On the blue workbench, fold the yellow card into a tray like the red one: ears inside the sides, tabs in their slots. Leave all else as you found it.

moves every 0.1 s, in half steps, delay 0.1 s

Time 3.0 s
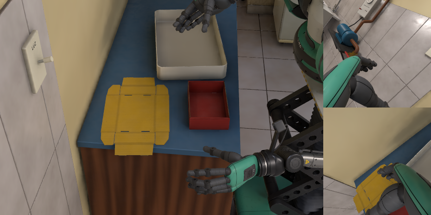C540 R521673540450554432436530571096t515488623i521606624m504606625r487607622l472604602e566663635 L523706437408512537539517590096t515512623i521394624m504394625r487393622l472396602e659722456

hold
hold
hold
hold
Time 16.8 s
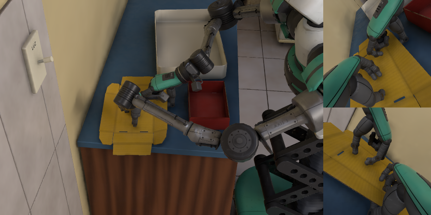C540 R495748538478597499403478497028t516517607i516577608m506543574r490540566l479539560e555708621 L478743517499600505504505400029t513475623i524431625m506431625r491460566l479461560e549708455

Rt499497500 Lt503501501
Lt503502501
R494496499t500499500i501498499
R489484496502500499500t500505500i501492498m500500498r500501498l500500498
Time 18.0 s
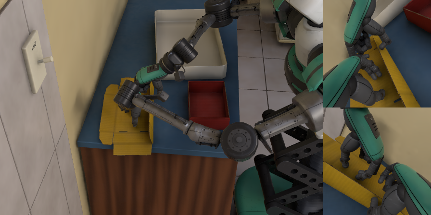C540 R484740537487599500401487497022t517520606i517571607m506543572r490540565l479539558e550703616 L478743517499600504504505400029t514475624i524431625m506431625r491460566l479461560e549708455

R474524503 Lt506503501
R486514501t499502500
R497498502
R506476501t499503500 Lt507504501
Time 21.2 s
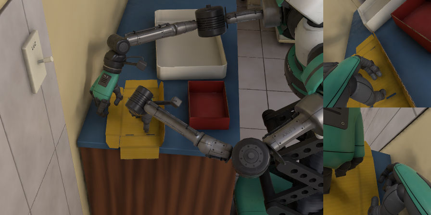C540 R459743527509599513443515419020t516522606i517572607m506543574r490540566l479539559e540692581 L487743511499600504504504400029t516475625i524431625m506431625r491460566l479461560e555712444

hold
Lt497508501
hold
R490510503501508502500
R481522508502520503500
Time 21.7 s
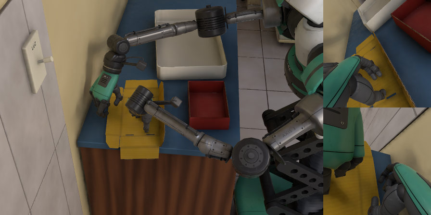C540 R459743527509599513443515419020t516522606i517572607m506543574r490540566l479539559e540692581 L487743511499600504504504400029t515475625i524431625m506431625r491460566l479461560e555712444

R482530509505522503500
R489534506504516502500 Lt497509500
R498526501
R508514501500502500500
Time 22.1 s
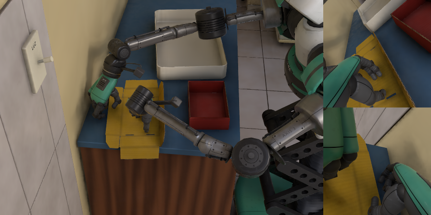C540 R456748528508599514433516428020t516522606i517572607m506543574r490540566l479539559e540694580 L487743511499600504504504400030t515475625i524431625m506431625r491460566l479461560e555712444

R516510500e502504534
R518508501i500500501e502504534
R517504502
R513496500i500499501
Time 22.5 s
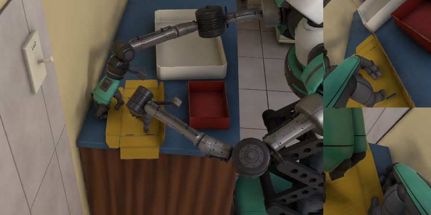C540 R459748528507599513431515429021t516522606i517573607m506543574r490540566l479539559e540695586 L487744511499600504504505400030t515476624i524431625m506431625r491460566l479461560e555712444

R514488499i500496501
R516482498 Lt496507502
R520478497500494497500i501493499 L499522496
R523476497500488497500i501491498
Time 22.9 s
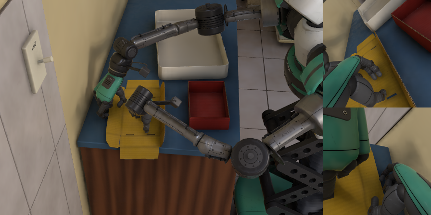C540 R461746529508599514431515429023t516522606i516577610m506543574r490540566l479539559e540694590 L487744511500600504504504400031t516476624i524431625m506431625r491460566l479461560e555712444

R529478505498484497500i502490497
R536480513496480498500 Lt494506500
R537486524494480499500i501493497 Lt494504500
R537498534493482501500 Lt493504500
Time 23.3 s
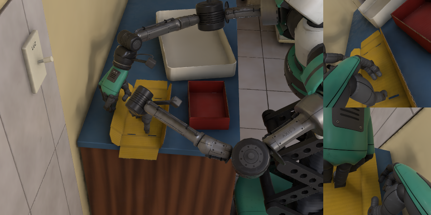C540 R466740531507599513438514423021t516522606i516572608m506543574r490540566l479539559e541694596 L487743511500600504504504400032t517478625i524431625m506431625r491460566l479461560e555712444

R535508538493488501500
R536518536491494502500 Lt492504500
R534524524i501497499
R533532512497498500500i500499499 Lt492504500
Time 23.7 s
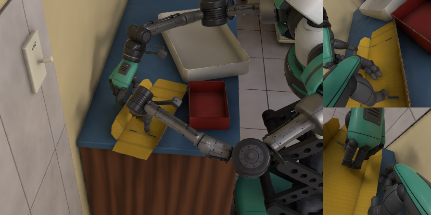C540 R473740538504600507444508418019t516522606i517569607m506543574r490540566l479539559e546698610 L488743511500600504504504400031t517477624i524431625m506431625r491460566l479461560e555712444

R524530501i500499500 Lt492502500
R515522496i500500501
Rt500500501i500502501 Lt493496500
Ri499503501 Lt493495500
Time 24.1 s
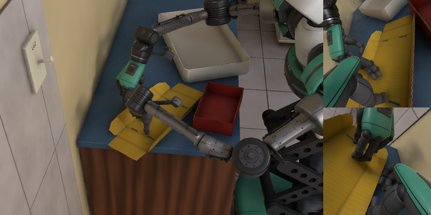C540 R478744540504600506443507418018t517522606i517567606m506543574r490540566l479539559e549701615 L488743511500600504504504400037t515482625i524431625m506431625r491460566l479461560e555712444

R495492491i499504502 Lt493493500
R483468491e485476484 Lt493492499
R478446495500496500500i499506502 Lt494491499
R482440506497498502500i500502501 Lt494491498
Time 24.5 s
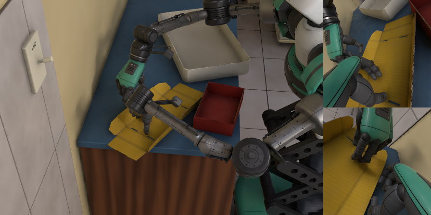C540 R477741539504600506444507417020t517522607i517570607m506543574r490540566l479539559e548699614 L488743510500600503504503400035t514481625i524431625m506431625r491460566l479461560e555712444

R500452526486498508500t500498500i500502500 L488500507t494491498
R516466549477496516500t500499500i500499500 L474462518504496499500
R528476565472496517500t500497499i500502499 L476440521507486502500t499496499
R535476567471496518500t500499500i500500499 L494444512507476505500t505502501
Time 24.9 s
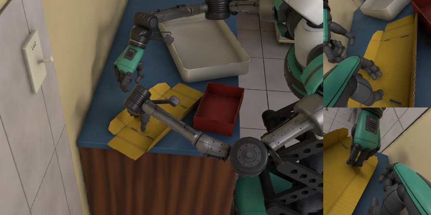C540 R476731544498600497446496416022t517521607i517573608m506543574r490540566l479539559e551698621 L485741511500600504505504400026t509472623i524431625m506431625r491460566l479461560e553710446

R537478563469496519500t499497500i499504500 L511468501505470506500t506504501m500499500
R534480562471496518500 L519482498505464506500t504504501
R523486548479496512500 L520490499507462505500
R510496523489498506500t500499500 L520490499508462507500i500499500
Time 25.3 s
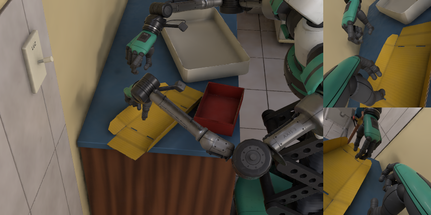C540 R483726557485596476450471418026t516518607i516576608m506543574r490540566l479539559e567701638 L486732513495600507526508404029t514475624i524431625m506430625r491460566l479461560e556710440

L520490497508462507500t501501500
R499502498 L523490497507462505500
L523490500507462505500
L521490501505462506500t500501500e523502474
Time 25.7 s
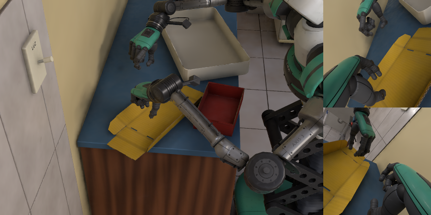C540 R484725559482594471452466419028t516518607i516577608m506543574r490540566l479539559e570702640 L490730513488599510551515415031t515476624i524430625m506430625r491460566l479461560e563713433

L523492500505462506500
L522490498507462505500
L520492499507462505500
L520494502507462505500
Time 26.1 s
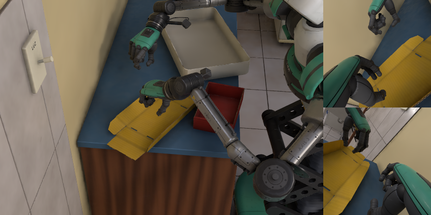C540 R484725560482594471452466419028t516518607i516577608m506543574r490540566l479539559e570702640 L494728513480598510571521433032t515477624i524430625m506430625r491460566l479461560e568714428

L521500504507462505500
L521502504505462506500
L519504505504462505500
L519506505504462505500
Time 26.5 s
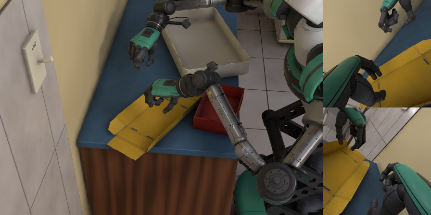C540 R484725560482594471452466419028t516518607i516577608m506543574r490540566l479539559e570702640 L498727513473596508586527456032t515477624i524430625m506430625r491460566l479461560e570718429

L518506506505462506500
L518506506505462506500
L518508506505462506500
L518506506505462506500
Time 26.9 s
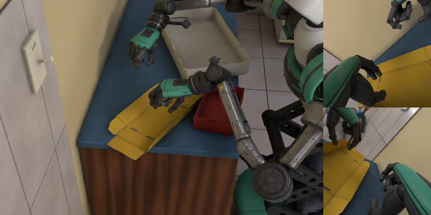C540 R484725559482594471452466419028t516518607i516577608m506543574r490540566l479539559e570702640 L501728514468595503593533483032t515477624i524430625m506430625r491460566l479461560e570724435

L514504504504472505500
L507502502
hold
hold
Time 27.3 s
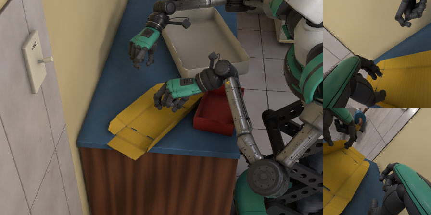C540 R484725560482594471452466419028t516518607i516577608m506543574r490540566l479539559e570702640 L504729515464593500593536502032t515477624i524430625m506430625r491460566l479461560e569728441

hold
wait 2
R504498502
R506498501
hold
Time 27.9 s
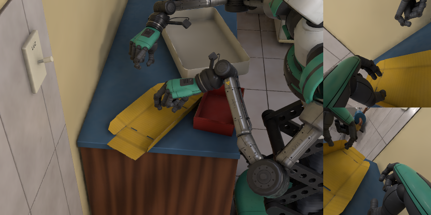C540 R484725560482594471452466419028t516518607i516577608m506543574r490540566l479539559e570701640 L504729515464593499593536502032t515477624i524430625m506430625r491460566l479461560e569728441

hold
hold
L504500486500514500500
L509498473500530500500e532478431
Re498492501 L511498466500540500500
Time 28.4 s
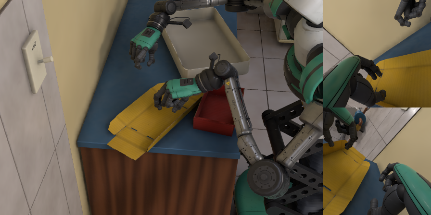C540 R484725560482594471452466419028t516518607i516577608m506543574r490540566l479539559e571701641 L504729514464593500593536498032t515477624i524430625m506430625r491460566l479461560e570727439

L511498466502540499500
L510498467502540499500
L510498467500540500500
L510496467500540500500
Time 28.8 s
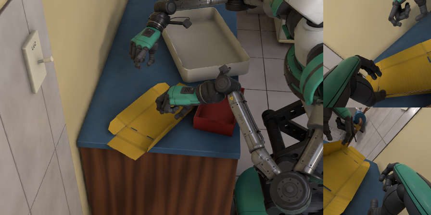C540 R484725560482594471452466419028t516518607i516577608m506543574r490540566l479539559e571700641 L506729508466594510589535472032t515477624i524430625m506430625r491460566l479461560e580719422

L508498468502538499500t500499500i500501500m500501500
L503510478502532499500t500495499m500502500
L497520487502522499500t500497500
L493526495500512500500t500498500
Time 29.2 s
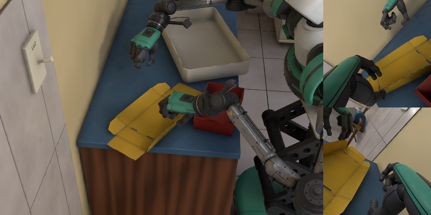C540 R484725560482594471452466419028t516518607i516577608m506543574r490540566l479539559e571700641 L508729502471594519579535449030t515475624i524431625m506431625r491460566l479461560e588709411

L491528502t500493499i499504500m500503499r499500498l500500498
L492526506500500500500t500497500i500504500m500505500r499500500l501500500
R500498500 L495520507t500497500i500504500
L498512504t500498501i500504501m500504501r500500501l500500501
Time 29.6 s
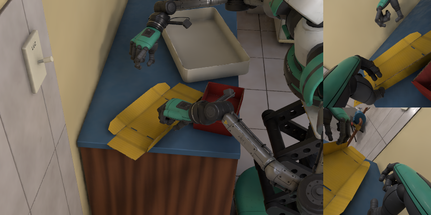C540 R484725560482594471452466419028t516518607i516577608m506543574r490540566l479539559e571700641 L507735502472594520576535445020t515469624i523434625m506434625r490460565l479461559e589710411

L498506501i500504500m500504500
Lt500496500i500505500m500505500
L500502500t500495500i500506500m500505500
Lt500495500i500505500m500505500
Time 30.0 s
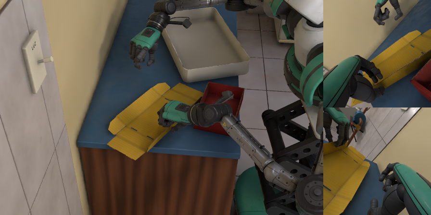C540 R484725560482594471452466419028t516518607i516577608m506543574r490540566l479539559e571700641 L506737502472594520576535445013t515467625i524439625m506440625r490460566l478461560e589711412

L500502500t500495500i500506500m500505500
Lt500495500i500506500m500505500
L497500500t500495500i500506500m500505500
L491496495500494500500t500497499i499503499m500502499
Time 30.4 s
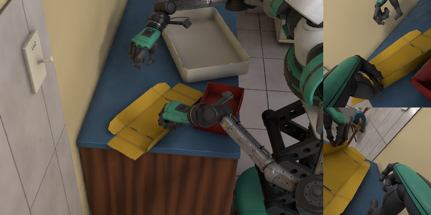C540 R484725560482594471452466419028t516518607i516577608m506543574r490540566l479539559e571700641 L506737502472594520576535445001t515461625i524446626m506446626r490460566l478461560e589711412

L484494492500488500500t501489495i498505497m499505497r500500498l501500498
L490496500500478500500t502480492i498508496m499508495r500500497
L500498513500468500500t503478490i498508495m499509494r500500497l501500497
L507498522500462500500i498509496m499510495r500500497
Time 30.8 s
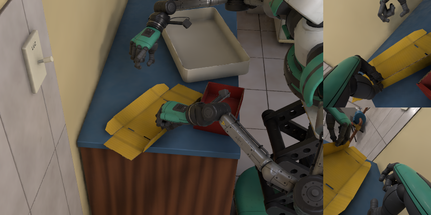C540 R484725560482594471452466419028t516518607i516577608m506543574r490540566l479539559e571700641 L504737502470594518580535452000t515460624i523448625m506447625r490460564l479461558e588713414

L508496527500462500500t502480491r500500497l501500497
L510498528497462500500t502480492i498510496r500500497
L509500531497462500500t502481492i497511495r500500497l500499498e463544563
L508500532500460500500r500499497l500500498
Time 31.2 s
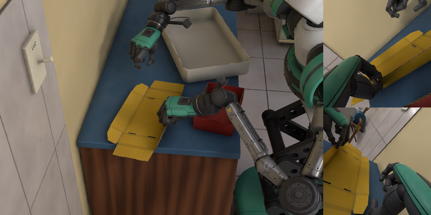C540 R484725560482594471452466419028t516518607i516577608m506543574r490540566l479539559e571700641 L505736506467594509591535475000t515459623i524447626m506447625r490460561l479461555e583724424

L506500533500462500500
L506504531497468500500r500499498l500499498
L506508523497476500500
L503506513500486500500
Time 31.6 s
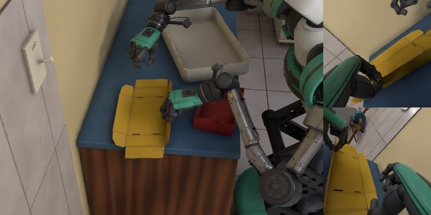C540 R484725560482594471452466419028t516518607i516577608m506543574r490540566l479539559e571700641 L506737512465594500594535500000t515459624i523447625m506447625r490459558l479460553e576732438

Lm500511494r500499499l500499499
hold
hold
Lt501490496i499505498m498506497
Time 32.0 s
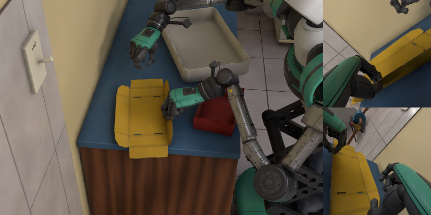C540 R484725560482594471452466419028t516518607i516577608m506543574r490540566l479539559e571701641 L506738514465594498593535506000t515459624i523448625m508447625r490458556l478459551e574733442

L500498500t499500500i500501500m499500500
L503492500t500501500i500499500m499499500
L504486502500502500500t500499500
L507482505499502498500t500500499i500499500m500499500
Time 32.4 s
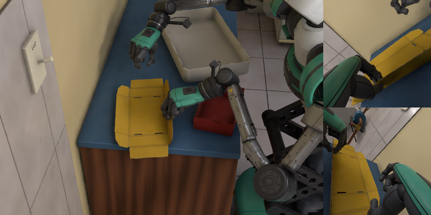C540 R484725560482594471452466419028t516518607i516577608m506543574r490540566l479539559e571701641 L507737514465594498594535506000t515461624i523446626m507446626r490458556l478459551e574733442

L508478507500502497500t500499500i500501500m499500500
L508474507t500505500i500494500m500493500r500501501l500501501
L508472504499502498500t500504500i500496499m500496500r500502503
L507474502499504498500t500509500i500491499m500492500r500501504l500501503
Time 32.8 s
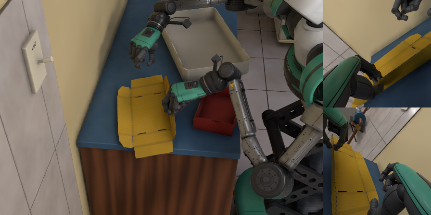C540 R484725560482594471452466419028t516518607i516577608m506543574r490540566l479539559e571701641 L508732515466594498594534505006t515463624i523443625m507442626r490459557l478459552e572732444

L506478501499506498500t500503500i500497500m500498500
L499484498499514498500t500507501i500494501m500494500r499499505l501501506e495486484
L492488496498522497500t500506501i500494501m500493500
L487492493496530495500t500506500r500499503
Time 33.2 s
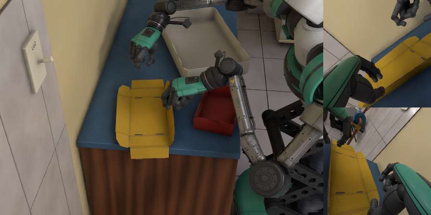C540 R484725560482594471452466419028t516518607i516577608m506543574r490540566l479539559e571701641 L509728515468595500595532497020t515470625i523436626m507436626r490459562l478461557e571731443

L484496492495536494500t500501500i500499500m500499500r500500502l500500502
L482496494495538494500t500502500i500498500m500499500
L481496495495538494500
L481496495496538495500r500501501
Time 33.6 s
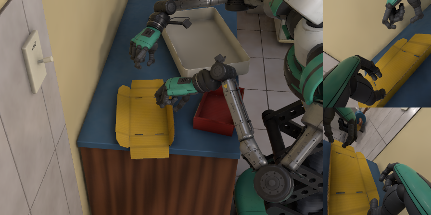C540 R484725560482594471452466419028t516518607i516577608m506543574r490540566l479539559e571701641 L505727514473596504592527471028t515474625i523432626m507432626r490459565l478461559e571727437

L481496495496538495500m500499500
L482500494495538494500
L482502496495538494500
L480504498495538494500
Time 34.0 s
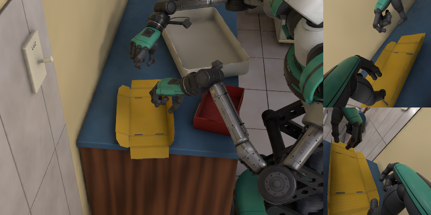C540 R484725560482594471452466419028t516518607i516577608m506543574r490540566l479539559e571701641 L501727513479597507581521446030t515475625i523431626m507431626r490460566l478461559e571722432

L479506499495538494500
L479508499496538495500
L480510501496538495500
L480510501495538494500
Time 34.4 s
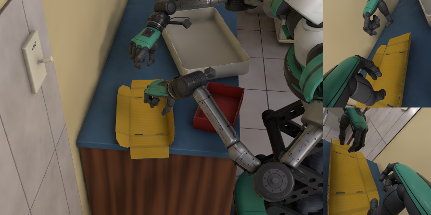C540 R484725560482594471452466419028t516518607i516577608m506543574r490540566l479539559e571701641 L497729513485599508564516425030t515475625i523431626m507431626r490460566l478461559e569719431

R498500497502500499500 L478510502495538494500
R481508479509508493500 L480510501495538494500
R464514457517516486500t500499500 L481510502495538494500
R455516444522520483500 L480508501495538494500
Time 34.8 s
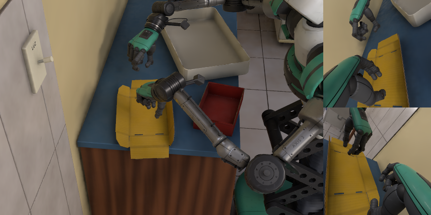C540 R482726557485596476448471420028t516518607i516577608m506543574r490540566l479539559e568700639 L493731513492599508541510410030t515475625i523431626m507431626r490460566l478461559e563716435

R453518443524520481500 L479510499493538495500
R454518445524520481500 L480512501495536497500
R455520444522520483500 L484518502496534495500
R457524439522520483500 L488538501498522497500
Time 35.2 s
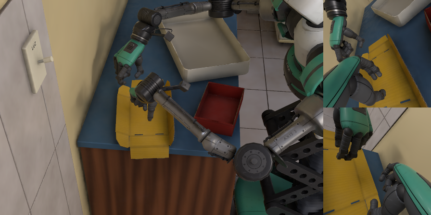C540 R472730546497600493434493425028t516517607i516577608m506543574r490540566l479539559e553698624 L489734513498600505516506401030t515475625i523431626m507431626r490460566l478461559e557713442

R461532434522522483500 L494558499499510498500
R467540426521522481500 L499564498
R475542426518522484500 L500550500
R487528452511514491500 L501530502498500501500
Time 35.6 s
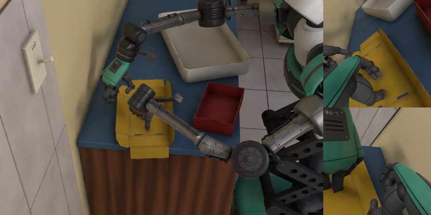C540 R465738532511599508424513436028t516517607i516577608m506543574r490540566l479539559e542695602 L488743513500600505508505400030t515476625i523431626m507431626r490460566l478461559e556715446

R494512482505506496500 L503530500
Lt500501500
hold
hold
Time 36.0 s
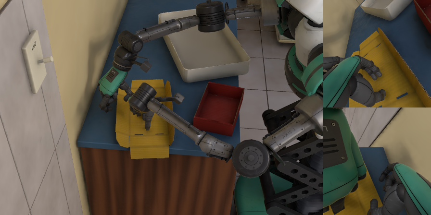C540 R465740528514598511422518440028t516517607i516577608m506543574r490540566l479539559e540694592 L488744513499600503508503400030t514476624i523431626m507431626r490460566l478461559e556715446

R497502500 Lt501500501
R494502499
R492504499
hold
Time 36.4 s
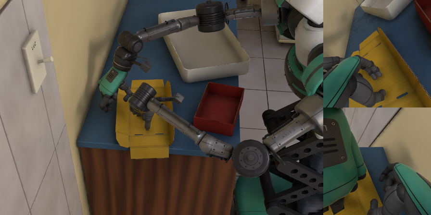C540 R464740528514598511422518440028t516517607i516577608m506543574r490540566l479539559e540694592 L488744513499600503508503400030t515476624i523431626m507431626r490460566l478461559e556715446

hold
Lt501500502
hold
R496506501 Lt501501502
R498520501 L500532500t501501501
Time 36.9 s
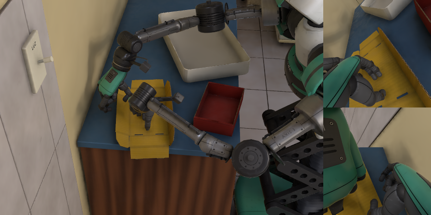C540 R464740528514598511422518440028t516517607i516577608m506543574r490540566l479539559e540694592 L488743513499600503508503400030t515475625i523431626m507431626r490460566l478461559e556715446

R503534500500498500500e502510509
R503540500498498501500e503512510
R504536502
R516520500
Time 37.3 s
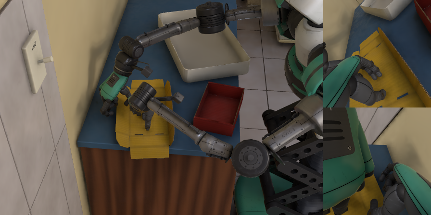C540 R465746528513599511422517440028t516517607i516577608m506543574r490540566l479539559e541696593 L488743514499600503508503400030t515476625i523431626m507431626r490460566l478461559e555715446

R523506500500498497500t500501500
R518488501500494497500 Lt501500500
R513480500502490496500t500502500i500498500
R510476500502486499500t500503499i500496499r500500499
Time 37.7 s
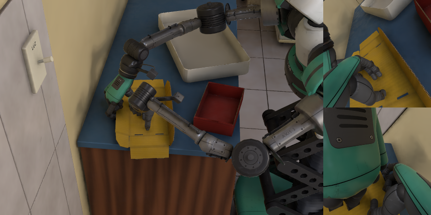C540 R469747529514598511423517438028t516517607i516577608m506543574r490540566l479539559e542697597 L488743514499600503508503400030t515476625i523431626m507431626r490460566l478461559e556714447

R511476501500484500500t500507498i501492497m500500497r500500497l500500498 Lt501500500
R517480505497482502500t501513497i502486495l501500497 L502532499
R519484508495482504500t502517495i503482492m500500497r500500497
R511492507t501511497i502487494m500500497r500500497l501501497
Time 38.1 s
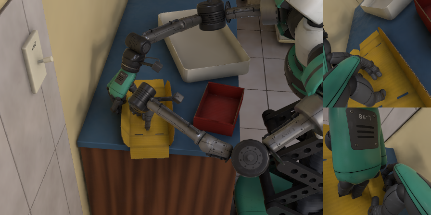C540 R472742529512599512431517430018t516525605i517571607m506543572r490540564l479539558e542696600 L488744513499600503508503400030t515476624i523431626m507431626r490460566l478461559e556714446

Rt500490503i499508503m500500502r500500502l500500502
Ri497514506m500500502r500501503l500500504
Ri497514505
Ri499508503m500500502r500500502
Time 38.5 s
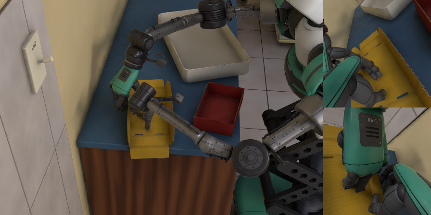C540 R474741530510599511434515427017t517525606i517571607m506543572r490540564l479539558e543696602 L488744513499600503508503400030t515476624i523431626m507431626r490460566l478461559e556715446

Ri500503501
hold
Ri500497499 Lt500500502
Ri500496499
